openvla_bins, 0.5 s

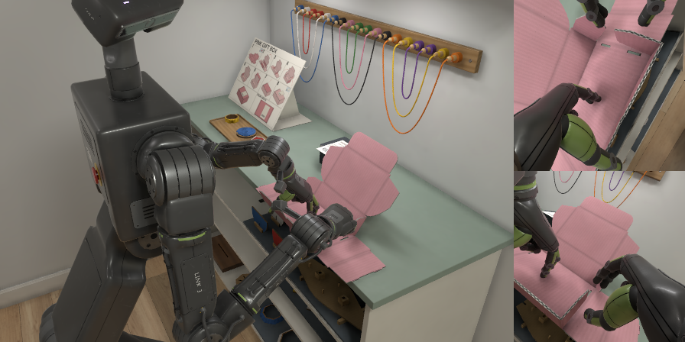R 189 151 1154, 11 51 85, 66 -68 33, 42, tips 16 17 125, 24 74 126, 7 74 126, -10 40 66, -21 39 59. L 96 121 1288, -25 73 64, -97 -18 -17, 96, tips 15 10 123, 23 -100 126, 7 -107 125, -10 -40 66, -22 -39 60. Base. Camera 1614, -2 -86 -51

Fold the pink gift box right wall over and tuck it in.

144 136 105 115 160 121 115 128 127 128 128 130 128 128 129 128 128 128 128 128 128 128 128 128 128 128 128 128 219 128 127 129 128 128 128 128 128 128 128 128 128 128 128 128 128 128 128
